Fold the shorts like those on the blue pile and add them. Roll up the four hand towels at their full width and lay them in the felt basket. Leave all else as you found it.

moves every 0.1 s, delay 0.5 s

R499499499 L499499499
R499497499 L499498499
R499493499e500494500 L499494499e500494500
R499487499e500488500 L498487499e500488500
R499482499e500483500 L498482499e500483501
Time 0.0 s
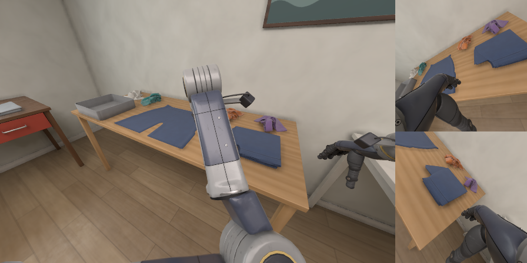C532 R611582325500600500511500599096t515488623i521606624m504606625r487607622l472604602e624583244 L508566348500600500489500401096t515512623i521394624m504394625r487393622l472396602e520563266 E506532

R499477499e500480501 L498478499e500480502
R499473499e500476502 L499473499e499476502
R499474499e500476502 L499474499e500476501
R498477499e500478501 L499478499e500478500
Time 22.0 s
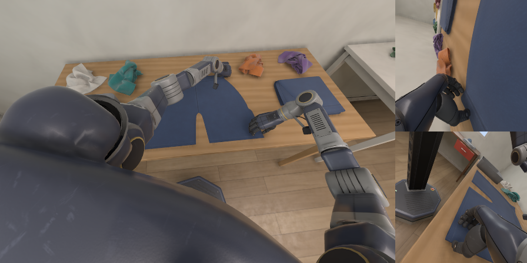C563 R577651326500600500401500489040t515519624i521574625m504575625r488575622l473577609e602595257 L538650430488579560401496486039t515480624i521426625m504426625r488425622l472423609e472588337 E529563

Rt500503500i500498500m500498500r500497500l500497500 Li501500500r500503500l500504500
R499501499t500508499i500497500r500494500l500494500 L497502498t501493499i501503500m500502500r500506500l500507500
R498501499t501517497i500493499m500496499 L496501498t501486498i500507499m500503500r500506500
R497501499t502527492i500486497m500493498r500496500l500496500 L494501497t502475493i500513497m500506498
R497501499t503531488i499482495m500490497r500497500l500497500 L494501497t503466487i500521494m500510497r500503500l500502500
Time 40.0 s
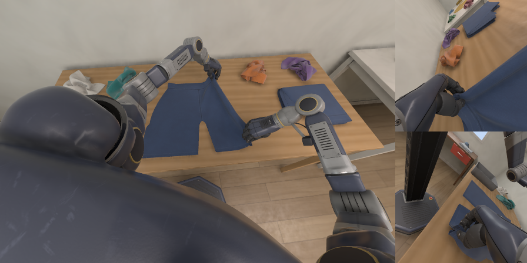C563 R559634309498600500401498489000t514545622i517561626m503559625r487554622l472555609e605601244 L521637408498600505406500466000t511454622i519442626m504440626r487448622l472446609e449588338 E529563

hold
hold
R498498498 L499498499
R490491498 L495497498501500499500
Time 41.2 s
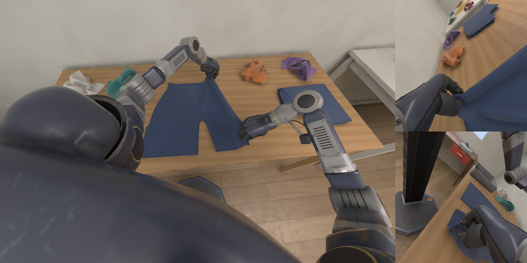C563 R552628308500600500401500489000t514545622i517561626m503559625r487554622l472555609e604600247 L518636407500600507406503467000t511454622i520442626m504440626r487449622l472447609e445589337 E529563

R474482496 L486491497502502497500
R473484495501500499500 L486492497502502497500
R472487495501500498500t504531483m501489495r500498500 L486493497503502497500
R471488495500500498500i491485493l500499500 L485494496503502497500
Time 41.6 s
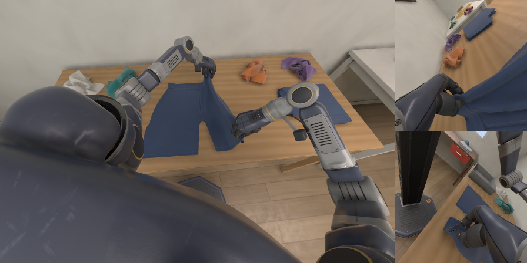C563 R543620307503600501401503489000t514545622i517561626m503559625r487554622l472555609e603597253 L514634407504599509405507469000t511454622i520442626m504440626r487449622l472447609e441591335 E529563

R470488496 L485494497502502497500
R470491496500500499500 L484495497502502497500
R470494495501500498500i495483492m501486494 L484497497502502497500
R469496495501500498500i496482492e484490519 L485498497503502497500
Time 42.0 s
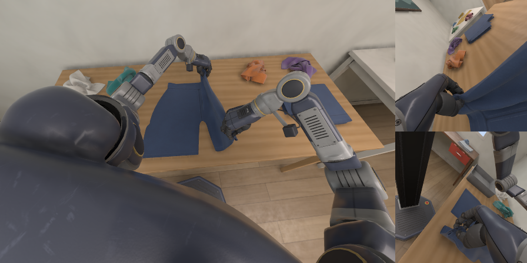C563 R531612306506600501401506489000t515544622i529554625m504561626r487554622l472555609e601592262 L508630406509599513405512472000t511454622i520442626m504440626r487449622l472447609e435593332 E529563

R469496495e483489518 L484497497503502497500
R469499495500500498500i493484493 L484498496502503497500
R469502495i491487494 L485500496502503497500
R469503494501500499500 L484502497502502497500e493503493
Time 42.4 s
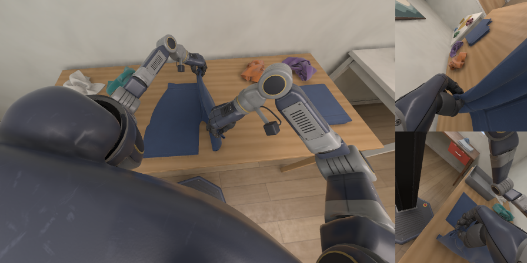C563 R520608305508600501401508489000t512546622i524555625m504563627r487554622l472554609e595588271 L502628405514598516405517475000t511454622i520442626m504440626r487449622l472447609e431596328 E529563

R470504495501500499500i494484492 L484502497502502497500e493503493
R470507495501500498500t510527484i498482491 L485502497503502497500e495504493
R471509495 L485504497503503497500
R471510495500500499500 L485505497502503497500
